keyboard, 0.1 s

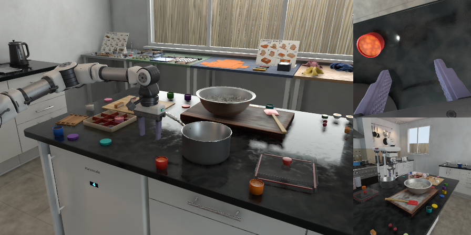R -100 454 1014, 0 100 0, -86 0 51, 62. Base. Camera 557, 0 36 93, 100 0 0

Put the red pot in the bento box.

> d9 f3 s20
